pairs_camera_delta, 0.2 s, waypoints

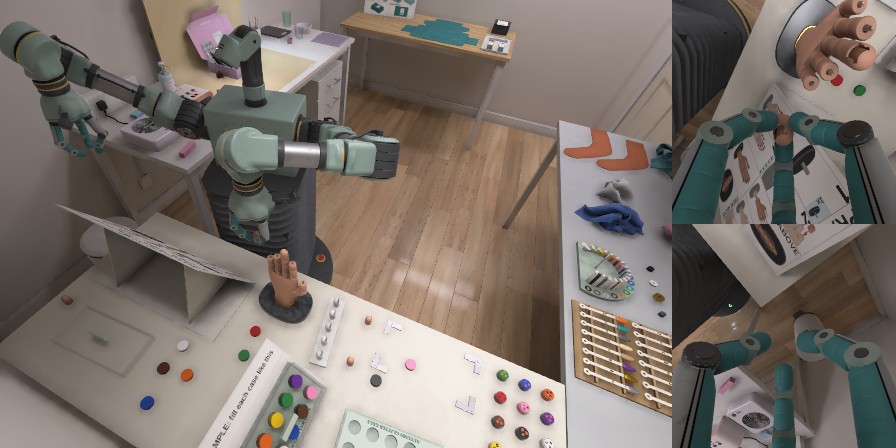R -627 -194 845, -5 67 74, -100 -4 -3, 27, tips 0 -22 147, 19 10 146, -19 11 146. L -186 27 783, -6 68 73, 61 61 -51, 13, tips 0 14 146, 13 -7 146, -13 -8 146. Base. Camera 844, 6 -68 -73

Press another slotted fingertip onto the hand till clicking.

R: position x=+0 y=+0 z=+0 grip=+1 thumb thumb_x=+0 thumb_y=+0 thumb_z=+0 index index_x=+0 index_y=+0 index_z=+0 middle middle_x=+0 middle_y=+0 middle_z=+0 | L: position x=+56 y=+4 z=-46 rotation rx=+0.9 ry=-10.6 rz=-12.6 grip=-12 thumb thumb_x=+0 thumb_y=-8 thumb_z=-4 index index_x=-10 index_y=+6 index_z=-5 middle middle_x=+10 middle_y=+5 middle_z=-5 | base forward=+0 left=+0 turn_left=+0.0
